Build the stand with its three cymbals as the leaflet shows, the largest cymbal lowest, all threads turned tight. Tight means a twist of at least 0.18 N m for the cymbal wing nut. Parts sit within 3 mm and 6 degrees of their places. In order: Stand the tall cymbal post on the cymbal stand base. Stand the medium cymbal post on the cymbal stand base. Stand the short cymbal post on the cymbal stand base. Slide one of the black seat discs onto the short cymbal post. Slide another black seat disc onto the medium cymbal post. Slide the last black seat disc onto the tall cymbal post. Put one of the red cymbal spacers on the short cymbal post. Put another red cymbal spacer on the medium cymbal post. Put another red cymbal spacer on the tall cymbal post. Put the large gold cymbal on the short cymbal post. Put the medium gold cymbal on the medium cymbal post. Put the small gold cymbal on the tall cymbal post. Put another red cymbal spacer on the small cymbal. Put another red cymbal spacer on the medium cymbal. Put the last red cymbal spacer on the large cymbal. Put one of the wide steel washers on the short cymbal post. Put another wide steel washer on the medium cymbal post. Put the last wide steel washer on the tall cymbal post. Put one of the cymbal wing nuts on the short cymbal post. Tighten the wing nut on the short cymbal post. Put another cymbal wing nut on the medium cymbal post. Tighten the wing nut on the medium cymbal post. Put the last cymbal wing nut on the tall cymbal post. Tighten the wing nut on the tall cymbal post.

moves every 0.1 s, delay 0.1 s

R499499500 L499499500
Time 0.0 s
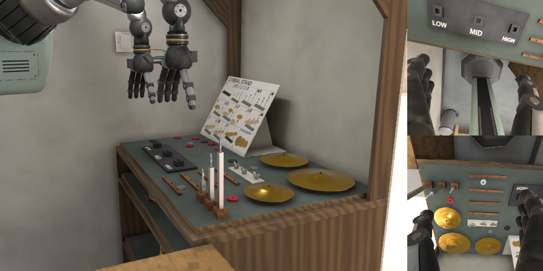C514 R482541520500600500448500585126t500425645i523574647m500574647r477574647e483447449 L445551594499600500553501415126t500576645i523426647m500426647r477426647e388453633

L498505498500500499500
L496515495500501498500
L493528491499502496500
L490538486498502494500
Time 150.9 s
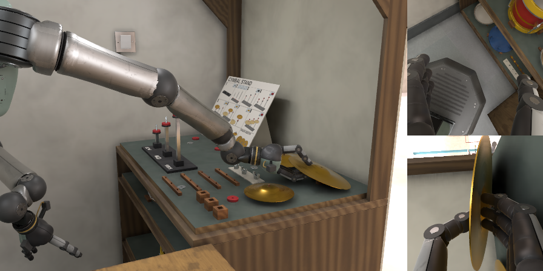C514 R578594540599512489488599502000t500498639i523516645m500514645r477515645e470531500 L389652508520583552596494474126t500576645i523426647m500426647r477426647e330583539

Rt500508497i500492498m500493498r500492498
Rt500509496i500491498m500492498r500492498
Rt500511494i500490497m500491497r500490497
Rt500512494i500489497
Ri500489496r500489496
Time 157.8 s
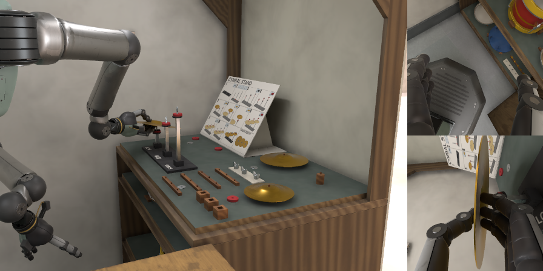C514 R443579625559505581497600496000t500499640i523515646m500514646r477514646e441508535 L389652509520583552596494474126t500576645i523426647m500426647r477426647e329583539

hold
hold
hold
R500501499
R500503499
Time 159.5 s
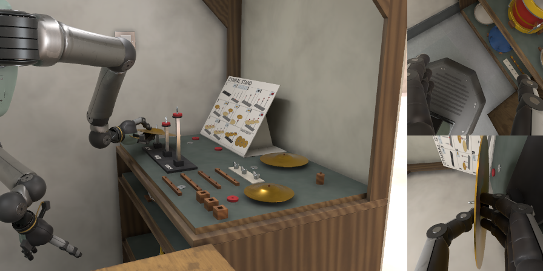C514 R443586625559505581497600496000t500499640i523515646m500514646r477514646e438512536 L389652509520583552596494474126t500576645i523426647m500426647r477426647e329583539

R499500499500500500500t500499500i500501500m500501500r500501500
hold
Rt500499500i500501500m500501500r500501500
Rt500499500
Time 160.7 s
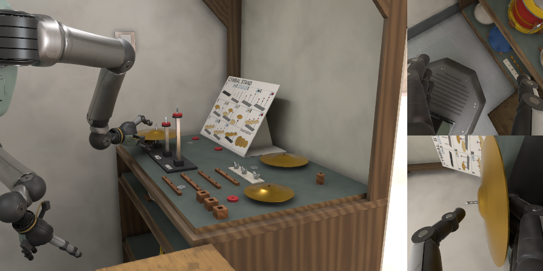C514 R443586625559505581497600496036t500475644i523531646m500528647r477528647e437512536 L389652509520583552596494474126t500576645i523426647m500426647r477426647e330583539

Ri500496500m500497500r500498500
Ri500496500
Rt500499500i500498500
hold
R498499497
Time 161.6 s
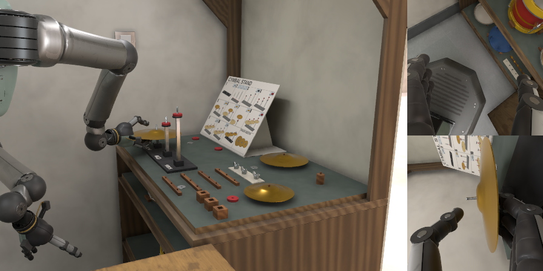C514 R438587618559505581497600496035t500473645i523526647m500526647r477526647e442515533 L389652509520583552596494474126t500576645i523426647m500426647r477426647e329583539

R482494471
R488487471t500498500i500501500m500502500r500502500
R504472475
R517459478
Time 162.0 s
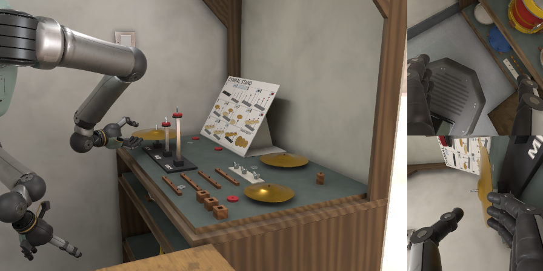C514 R432583606559506581496600495036t500472645i523527647m500526647r477527647e452517527 L389652509520583552596494474126t500576645i523426647m500426647r477426647e330583539

R525452480500500500500t500497500i500502500m500502500r500502500
R526452480t500498500
R525453480t500496500i500504500m500503500r500503500
R525453480499501500500t500499500i500501500m500501500r500501500
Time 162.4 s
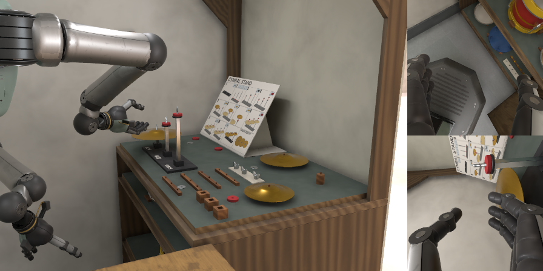C514 R443563597559506581496600495041t500470645i523528647m500529647r477529647e467505513 L389652508520583552596494474126t500576645i523426647m500426647r477426647e330583539

R527454479t500496500i500504500m500504500r500504500
R528455479499500501500t500499500i500501500m500502500r500501500
R528456480499500501500t500495500i500504500m500505500r500504500
R528457480498500501500t500498500i500501500m500501500r500501500
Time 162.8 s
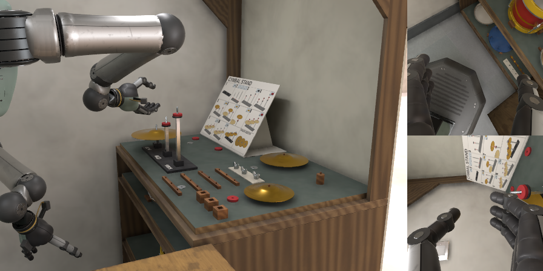C514 R455544588559508581495600493046t500467645i523531647m500531647r477531647e479493494 L389652508520583552596494474126t500576645i523426647m500426647r477426647e330583539

R526463482498500502500t500495500i500504500m500504500r500504500
R524468484498501502500t500495500i500505500m500505500r500505500
R522473487497501502500t500499500i500502500m500501500r500502500
R523475487497500502500t500497500i500504500m500503500r500504500
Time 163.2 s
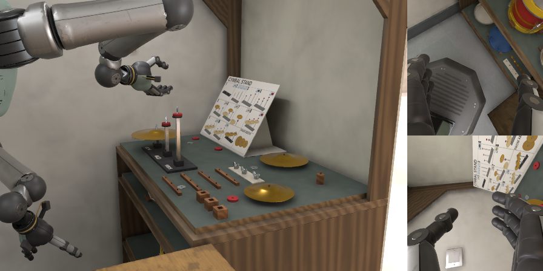C514 R467529580559513580493599490055t500463645i523535647m500536647r477535647e482479479 L389652508520583552596494474126t500576645i523426647m500426647r477426647e329583539

R524476487497500502500t500495500i500505500m500505500r500505500e489446461
R526476486496501503500t500498500i500502500m500502500r500502500e499481448
R529481484495500505500t500495500i500504500m500504500r500504500e507510443
R533485485494500505500t500498500i500502500m500502500r500502500e508523446
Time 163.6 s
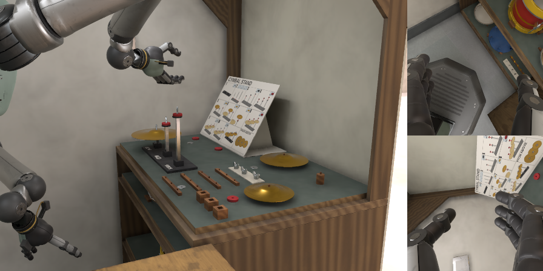C514 R478519575558519579489598484061t500460645i523539647m500539647r477539647e481467458 L388652509520583552596494474126t500576645i523426647m500426647r477426647e330583539

R534492488493500505500t500495500i500505500m500505500r500505500e507528458
R535501490492500505500t500498500i500502500m500502500r500502500e504525468
R537511492493500505500t500495500i500504500m500504500r500504500e503526474
R541520492494500505500t500498500i500502500m500502500r500502500
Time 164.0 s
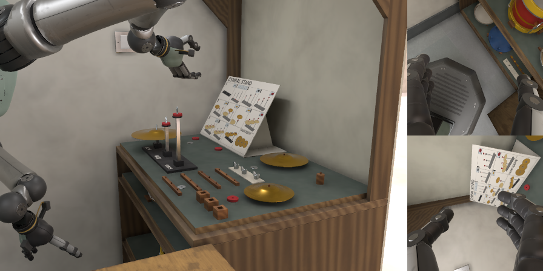C514 R494518570556532576481595474068t500457645i523542647m500542647r477542647e483479443 L389652508520583552596494474126t500576645i523426647m500426647r477426647e329583539

R543529493494500504500t500495500i500505500m500505500r500505500
R542534495495500503500t500498500i500502500m500502500r500502500
R539537497497500502500t500495500i500504500m500504500r500504500e503520497
R536539498497500502500t500498500i500502500m500502500r500502500e503520500
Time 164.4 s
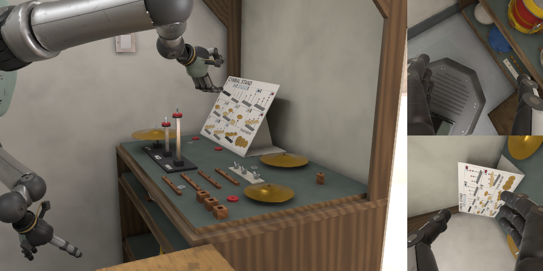C514 R513532568554541573476591467075t500453645i523546647m500546647r477546647e484487440 L389652508520583552596494474126t500576645i523426647m500426647r477426647e330583539

R535541498498500502500t500495500i500505500m500505500r500505500e503515505
R534542498498500501500t500498500i500502500m500502500r500502500e504515510
R533542499499500501500t500495500i500504500m500504500r500504500
R533544500499500501500t500498500i500501500m500501500r500501500
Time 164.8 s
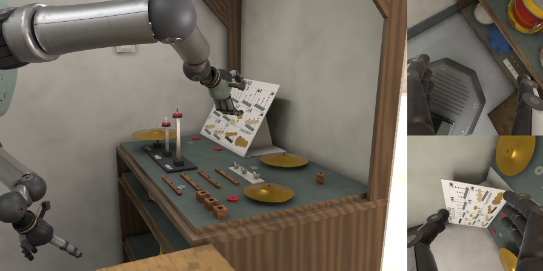C514 R529550568553545572473589463082t500450645i523550647m500549647r477549647e486494443 L389652508520583552596494474126t500576645i523426647m500426647r477426647e330583539

R532544500t500495500i500504500m500505500r500505500
R531543501t500498500i500502500m500502500r500502500
R530544501500500500500t500495500i500505500m500504500r500504500
R529544502t500498500i500502500m500501500r500501500e501528526
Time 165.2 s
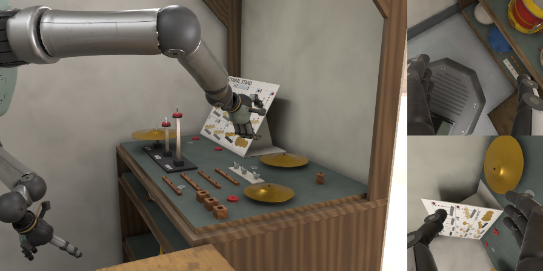C514 R544570569552546572473589463089t500446645i523553647m500553647r477553647e487501453 L389652508520583552596494474126t500576645i523426647m500426647r477426647e330583539

R527542502t500495500i500504500m500504500r500504500e499529526
R522535501i500504500m500504500r500504500e498524525
R510517501500500500500e499514516
R501504501i500501499r500502499
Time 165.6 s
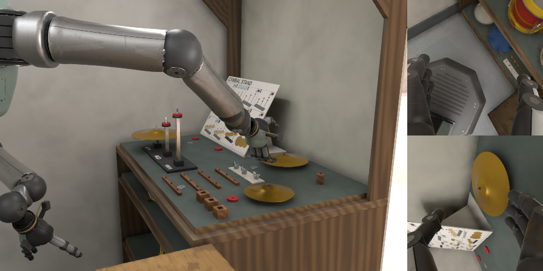C514 R555587570552547572473588462097t500442645i523557647m500557647r477557647e487510461 L389652508520583552596494474126t500576645i523426647m500426647r477426647e329583539

hold
hold
R498499500
Ri500501500
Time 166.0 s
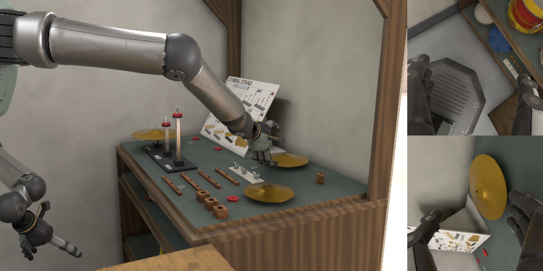C514 R555587570552547571472588462099t500441645i523557646m500558647r477558646e487511462 L389652508520583552596494474126t500576645i523426647m500426647r477426647e330583539

R501505504
R505513509
R507515514
R508510515t500501500i500499500r500499500
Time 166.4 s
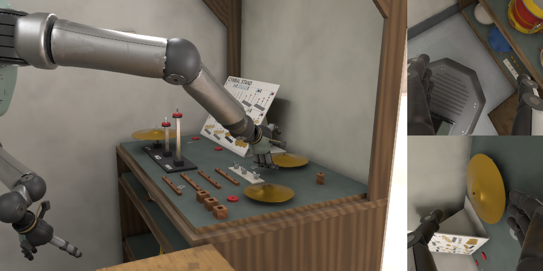C514 R557592573552547571472588462099t500441645i523558647m500558647r477558646e485515468 L389652508520583552596494474126t500576645i523426647m500426647r477426647e330583539

R509504515t500502500r500498500
R509500513t500506501i500497501m500498500r500496501
R507499511501500499500t500507501i500496501m500497500r500496501
R505499509501500498500t500507501i500496501r500496501
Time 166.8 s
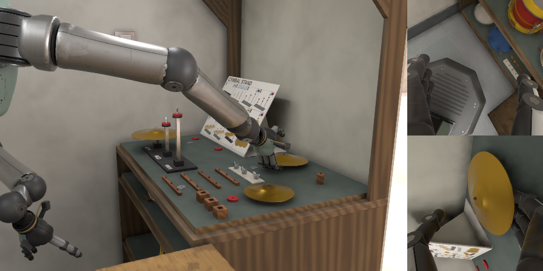C514 R562593579552547572472589463093t500445646i523556647m500556647r477555647e483519476 L389652508520583552596494474126t500576645i523426647m500426647r477426647e330583539

R504499507t500506500i500496500m500497500r500497500
R504498507501500499500t500506500i500496500m500497500r500497500
R503499506502500499500t500506500i500496500m500496501r500496500
R503499506t500507499i500495500m500495500r500495500
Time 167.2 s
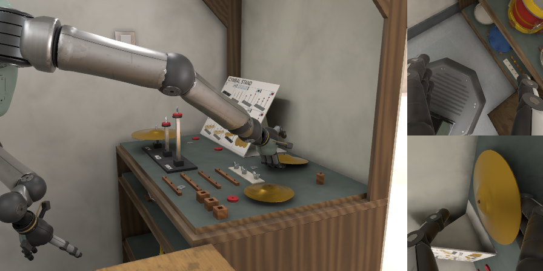C514 R564594583552544573474590464084t500452646i523552647m500553647r477551647e481522481 L389652508520583552596494474126t500576645i523426647m500426647r477426647e330583539

R503499506501501499500t500507499i500495500m500494500r500495500
R503499506501500498500t500507499i500494500m500494500r500495500
R501499503502500498500t500508499i500494500m500494500r500494500
R500497501502500498500i500494500m500494500r500495500
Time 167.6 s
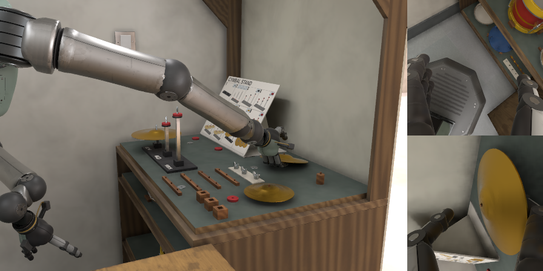C514 R565594584553542573475591466071t500459645i523546647m500548647r477546647e479525485 L389652508520583552596494474126t500576645i523426647m500426647r477426647e330583539

R500497501503500498500i500494500m500493500r500494500
R499497501503500498500t500499500i500496500m500495500r500497500
R498497501503500498500m500497500
R498497500503500498500
